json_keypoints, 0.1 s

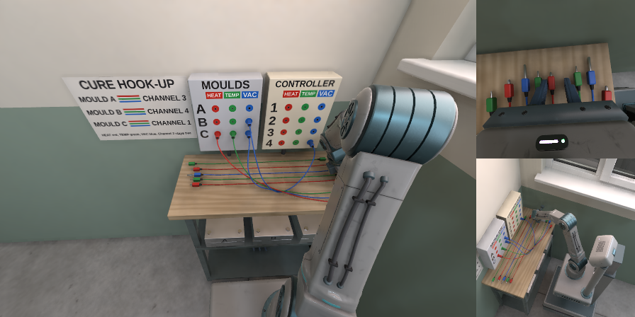R 460 -302 18, -2 -49 -87, -100 1 1, 34. Base. Camera 8 145 539, 76 -4 -65, -6 -100 0
{"arm": {"points": [461.5, -242.4, 122.1, 486.5, -302.0, 17.5, 432.8, -301.3, 18.0]}, "base": [0.0, 0.0, 0.000]}

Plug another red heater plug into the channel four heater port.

{"arm": {"points": [461.5, -241.4, 121.5, 469.6, -301.6, 17.5, 449.6, -301.3, 17.7]}, "base": [0.2, 0.0, 0.000]}
